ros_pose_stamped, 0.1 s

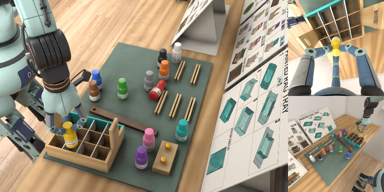R 351 -296 148, 1 0 -100, 61 -79 0, 21, tips 0 -18 146, 16 9 145, -16 9 146. Base. Camera 676 -772 821, -17 68 -72, 97 26 2
pose: {position: {x: 0.3512, y: -0.2958, z: 0.1482}, orientation: {x: 0.947, y: 0.321, z: 0.003, w: 0.001}}
gripper: {position: 0.0210}
thumb: {thumb_x: 0.0000, thumb_y: -0.0185, thumb_z: 0.1458}
index: {index_x: 0.0162, index_y: 0.0090, index_z: 0.1452}
middle: {middle_x: -0.0160, middle_y: 0.0090, middle_z: 0.1459}
base: {forward: 0.0000, left: 0.0000, turn_left: 0.000}

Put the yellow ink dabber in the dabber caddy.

pose: {position: {x: 0.3503, y: -0.2942, z: 0.1407}, orientation: {x: 0.947, y: 0.321, z: 0.003, w: 0.001}}
gripper: {position: 0.0056}
thumb: {thumb_x: 0.0000, thumb_y: -0.0119, thumb_z: 0.1432}
index: {index_x: 0.0081, index_y: 0.0050, index_z: 0.1418}
middle: {middle_x: -0.0066, middle_y: 0.0032, middle_z: 0.1415}
base: {forward: 0.0001, left: 0.0001, turn_left: 0.000}
